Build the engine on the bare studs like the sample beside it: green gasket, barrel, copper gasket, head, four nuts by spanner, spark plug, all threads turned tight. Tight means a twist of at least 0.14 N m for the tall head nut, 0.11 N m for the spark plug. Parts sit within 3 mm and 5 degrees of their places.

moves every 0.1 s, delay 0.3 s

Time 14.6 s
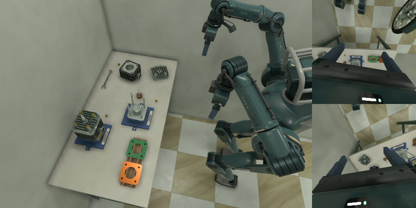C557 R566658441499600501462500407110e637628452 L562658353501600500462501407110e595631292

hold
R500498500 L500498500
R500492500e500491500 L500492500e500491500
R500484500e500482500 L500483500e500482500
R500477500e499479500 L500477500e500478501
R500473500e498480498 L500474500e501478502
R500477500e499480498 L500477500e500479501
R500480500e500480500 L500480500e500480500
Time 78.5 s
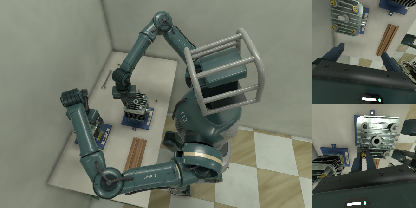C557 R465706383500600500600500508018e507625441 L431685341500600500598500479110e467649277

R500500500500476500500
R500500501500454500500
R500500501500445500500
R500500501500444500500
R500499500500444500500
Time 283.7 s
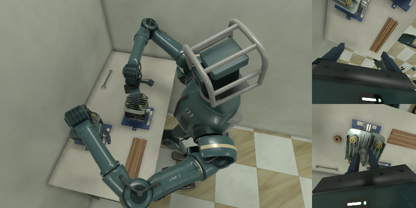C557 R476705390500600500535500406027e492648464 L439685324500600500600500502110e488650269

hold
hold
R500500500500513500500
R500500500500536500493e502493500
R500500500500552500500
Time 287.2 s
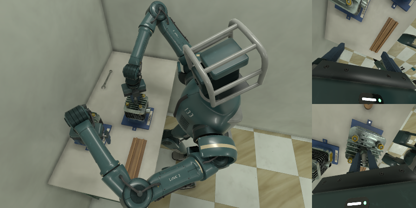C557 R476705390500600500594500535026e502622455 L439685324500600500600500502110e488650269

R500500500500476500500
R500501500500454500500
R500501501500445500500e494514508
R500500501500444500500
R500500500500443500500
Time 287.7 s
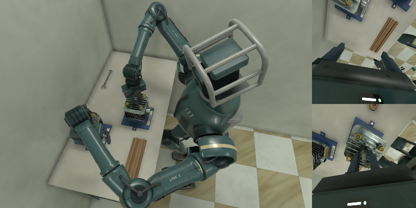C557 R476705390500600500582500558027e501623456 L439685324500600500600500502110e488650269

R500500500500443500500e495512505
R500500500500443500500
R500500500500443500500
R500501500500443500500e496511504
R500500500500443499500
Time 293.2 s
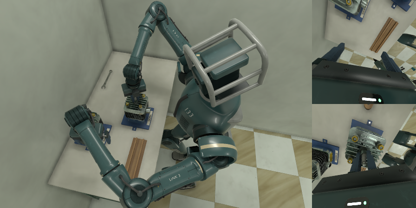C557 R476706391500600500594501534017e502622456 L439685324500600500600500502110e488649269

R500500500500495500500
R500500500500476500500
R500500500500456500500
R500500500500447500500
R500500501500446500500e495513506
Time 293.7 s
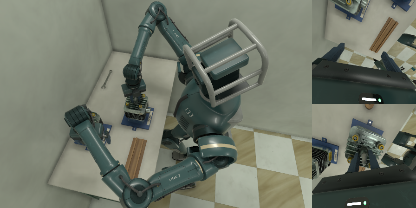C557 R476706390500600500591501542027e501623456 L439685324500600500600500502110e488649269

R500500500500445500500
R500500500500445500500
R500501500500445500500e496511505
R500501500500446500500
R500500500500445500500
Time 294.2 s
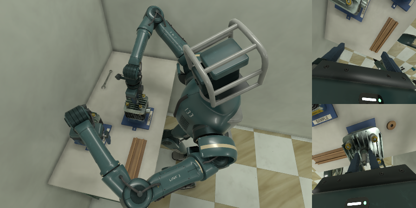C557 R476706390500600499513501599027e498630460 L439685324500600500600500502110e488650269

R500500501500445500500e496511504
R500500501500445500500
R500500500500446500500
R500500500500446499500e497508502
R500500500500446499500
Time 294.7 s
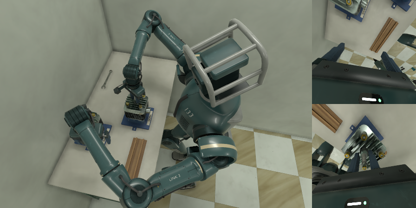C557 R476706390500600500421500561027e496636462 L439685324500600500600500502110e488649269

R500500500500446500500
R500500500499445500500e498508502
R500500500500445500500
R500500500500446500500
R500500500500446500500e498507501
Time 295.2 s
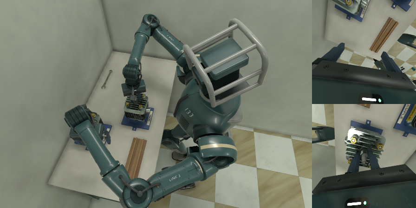C557 R476706390500600500407500462027e494642463 L439685324500600500600500502110e488649269

R500500500500449500483
R500501500500469500500
R500500500500490500500
hold
R500500500500504500500
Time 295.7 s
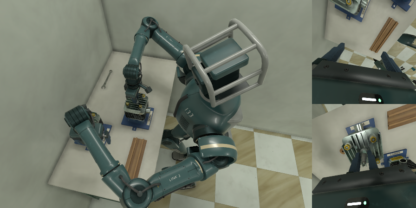C557 R476706390500600500480500402018e492646464 L439685324500600500600500502110e488650269

R500500500500523500493
R500500500500544500500e502493499
R500500500500553500500
R500500500500555500500e503490498
R500500500500555500500
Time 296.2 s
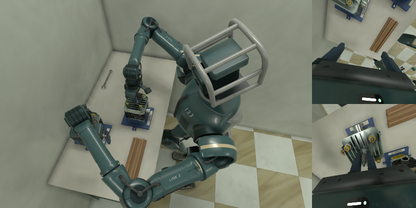C557 R476706390500600500460500408017e492646464 L439685324500600500600500502110e488649269

R500500500500555500500
R500500500500555500500e503490497
R500500500500554500500
R500500500500555500500
R500500500500555500500e504489497
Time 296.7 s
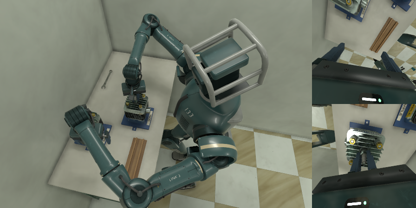C557 R476706390500600499401500490017e494642463 L439685324500600500600500502110e488649269

R500500500500555500500
R500500500500555500500
R500500500500555500500e504488495
R500500499501555500500
R500500499500555500500
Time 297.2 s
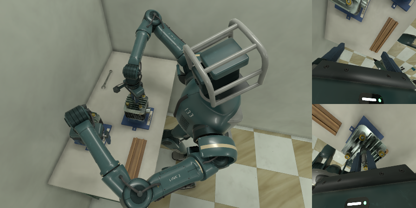C557 R476706390500600499441501581017e496636462 L439685324500600500600500502110e488649269

R500500499500555500500e505488495
R500500499500554500500
R500500499500554500500
R500500499500555500500e506485492
R500500499500551500500
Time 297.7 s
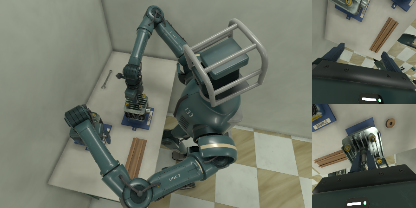C557 R476706391500600500541500591017e498630459 L439685324500600500600500502110e488649269

R500500498500532500500
hold
hold
hold
R500500499500500500500
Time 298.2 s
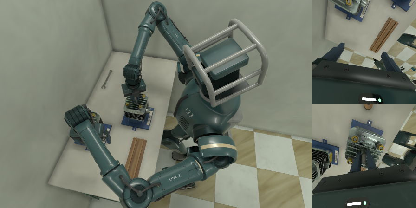C557 R476706391500600500594500533017e501623456 L439685324500600500600500502110e488649269

hold
hold
hold
R500500500500500500500
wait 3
R500500500500500500510
hold
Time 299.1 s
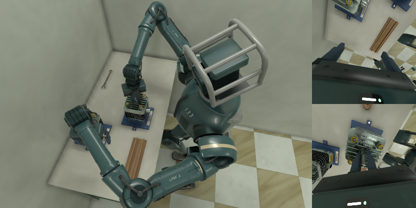C557 R476706391500600500595500532017e501623456 L439685324500600500600500502110e488649269

hold
hold
R500500500500493500500
R500500499500472500500
R500500499500452500500
R500500499500445500500
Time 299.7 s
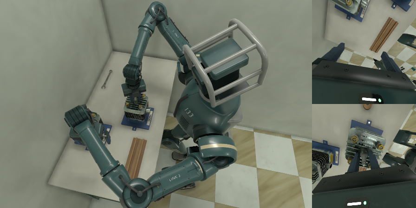C557 R476706391500600500595500532027e501623456 L439685324500600500600500502110e488649269

R500500500500443500500e495512506
R500500500500443500500
R500500500500444500500
R500501500500444499500e496511506
R500500500500443499500
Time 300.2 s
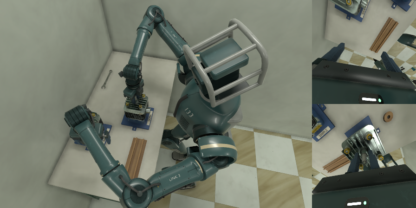C557 R476706390500600500539500592027e498629459 L439685324500600500600500502110e488649269

R500500500500443500500
R500500500499443500500e497511504
R500500500499443500500
R500500500500443500500
R500500501500443500500e497508502
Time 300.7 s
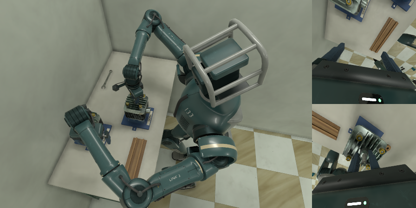C557 R476706390500600500437500578027e496636462 L439685324500600500600500502110e488649269

R500500500500443500500
R500500500500443500500
R500501500500442500500e497509501
R500501500500443500500
R500500500500443499500
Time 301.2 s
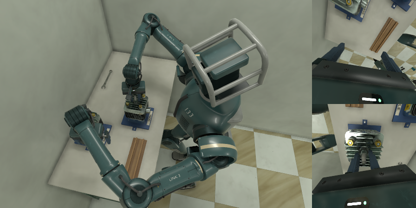C557 R476706390500600499402500481027e494641463 L439685324500600500600500502110e488649269

R500500500500443499500e498506500
R500500500500443500500
R500499500500444500500
R500500500500444500500
R500501500500443500500e498507501
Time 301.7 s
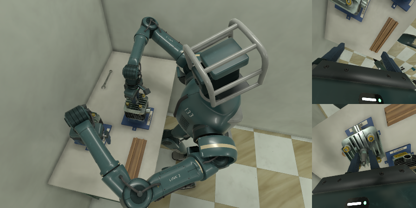C557 R476706390501600500473500404027e492646464 L439685324500600500600500502110e488650269

R500500500500448500483
R500500500500469500500
hold
hold
R500500500500505500500
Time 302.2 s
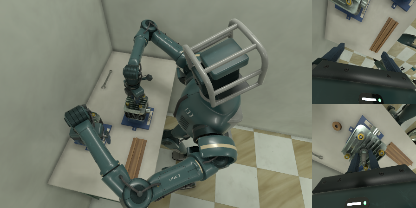C557 R476706390500600500570500429024e491651464 L439685324500600500600500502110e488649269

R500500500500526500493e502494500
R500500500500546500500
R500500500500554500500
R500500500500555500500e502492499
R500500500500556500500
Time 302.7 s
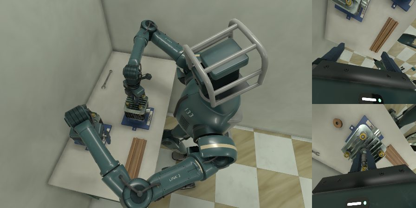C557 R476706390500600500564500423017e491650464 L439685324500600500600500502110e488650269

R500500500500556500500
R500500500500555500500e502492498
R500500500500556500500
R500500500500555500500e503490498
R500500499500555500500
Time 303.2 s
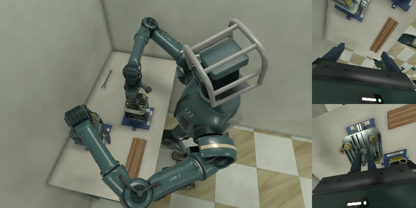C557 R476706390500600500465500406017e492647464 L439685324500600500600500502110e488650269

R500500499501556500500
R500500499501555500500e503489498
R500500499500555500500
R500500499500555500500
R500500499500556500500e504489498
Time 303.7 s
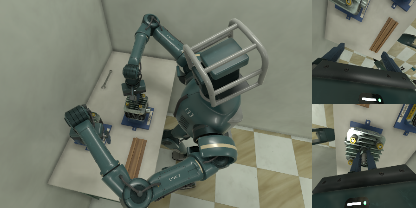C557 R476706390500600499401500485017e494642463 L439685324500600500600500502110e488649269

R500500499500556500500
R500500499500555500500
R500500499500555500500e504488495
R500500499501555500500
R500500499501550500500
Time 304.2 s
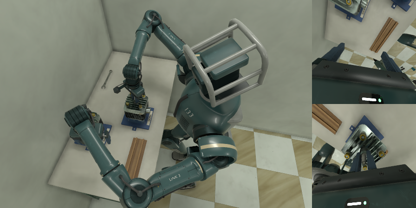C557 R476706390500600499439501579017e496636462 L439685324500600500600500502110e488649269

R500500499500529500500
R500500499500510500500
hold
hold
R500500499500506500500
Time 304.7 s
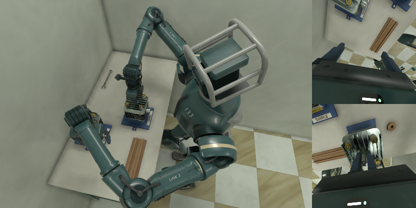C557 R476706390500600499523501597017e498631460 L439685324500600500600500502110e488649269

R500500499500512500500
R500500499500514500500
R500500499500515500500
R500500499500516500500
R500500499500515500500e502494497
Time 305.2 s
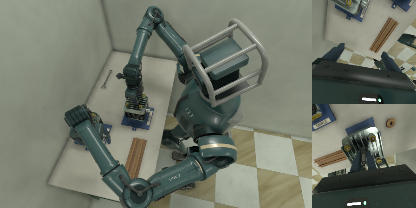C557 R476706390500600499534501594017e498630460 L439685324500600500600500502110e488649269

R500500499500515500500
R500500499500515500500
R500500499500515500500
R500500499500515500500
R500500499500515500500
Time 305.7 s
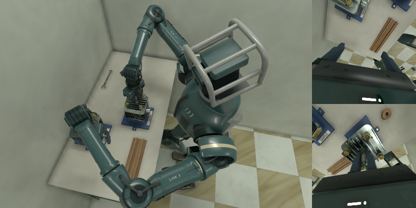C557 R476706390500600499560501580017e499628459 L439685324500600500600500502110e488649269

R500500499500516500500
R500500499500516500500
R500500499500515500500
R500500499500515500500
R500500499500515500500
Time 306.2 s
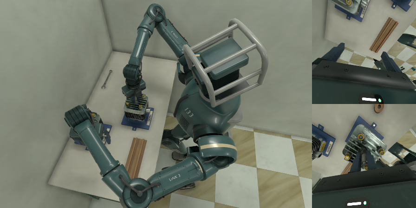C557 R476706390500600499581501559017e500626458 L439685324500600500600500502110e488649269

R500500499500512500500e502494496
R500500499500508500500
R500500499500506500500
R500500500500499500500
hold
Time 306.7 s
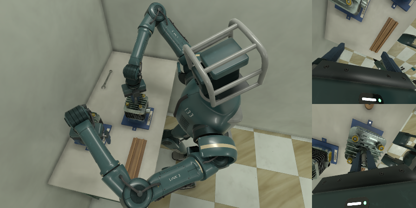C557 R476706390500600500593500535017e501624457 L439685324500600500600500502110e488649269

hold
hold
hold
R500500500500500500515
hold
hold
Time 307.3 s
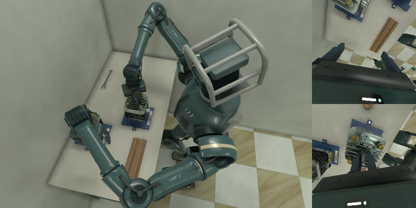C557 R476706390500600500594500534017e501624456 L439685324500600500600500502110e488649269

hold
hold
hold
R500489500
R500477500
R500468500
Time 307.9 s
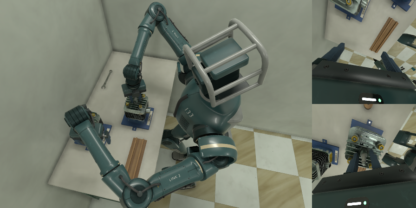C557 R476706390500600500594500534032e501624456 L439685324500600500600500502110e488649269

R498468504
R488484522
R477503542
R472518551500500499500e506529532
R472524551e503535530
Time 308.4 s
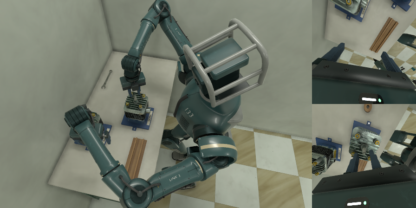C557 R475693392499600500594501534032e505621459 L439685324500600500600500502110e488649269

R475525545e502536526
R479524540e503529519
R482521533e503522513
R486516525e501519509
R492509514e501513506
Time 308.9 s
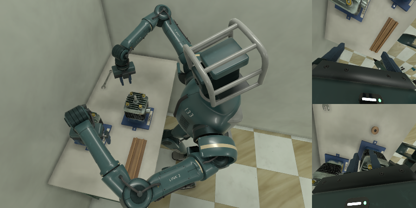C557 R460703418500600499594500534032e508636474 L439685324500600500600500502110e488649269

Re500505502
hold
hold
hold
hold
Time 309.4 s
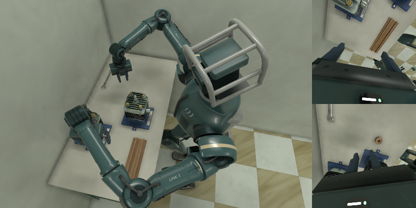C557 R455709427500600500594500534032e509645479 L439685324500600500600500502110e488649269

hold
hold
hold
hold
hold
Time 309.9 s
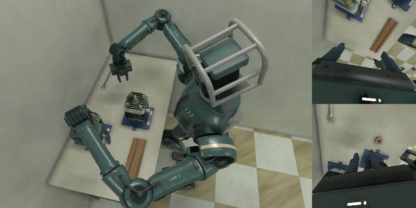C557 R455709427500600500594500534032e509645479 L439685324500600500600500502110e488649269

hold
hold
hold
hold
hold
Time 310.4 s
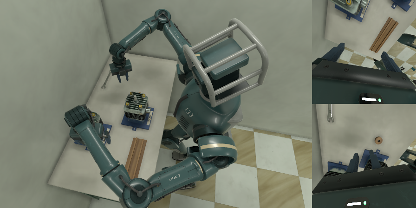C557 R455709427500600500594500534032e509645479 L439685324500600500600500502110e488649269

done
